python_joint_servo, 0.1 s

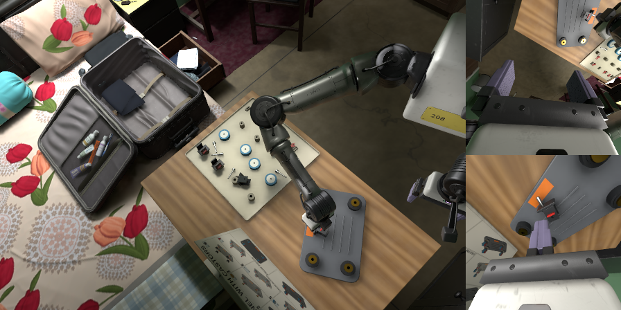R joints 66 54 -94 111 68 -71 -4, 448 -259 127, 3 4 -100, -90 43 -1, 0. L joints 106 16 -83 114 109 -94 100, 368 -18 465, 0 0 -100, 0 -100 0, 94. Torso joints 462. Base. Camera 753 -222 1299, -31 -33 -89, -48 87 -15
right.servo_j([1.158, 0.946, -1.634, 1.934, 1.183, -1.241, -0.076])
right.gripper.move(0.000)
left.servo_j([1.853, 0.277, -1.449, 1.986, 1.901, -1.639, 1.737])
left.gripper.move(0.094)
torso.move(0.462)
base.move(0.000, 0.000, 0.000)

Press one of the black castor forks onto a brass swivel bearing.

right.servo_j([1.206, 0.844, -1.663, 1.914, 1.194, -1.400, -0.059])
right.gripper.move(0.040)
left.servo_j([1.853, 0.278, -1.449, 1.986, 1.901, -1.639, 1.736])
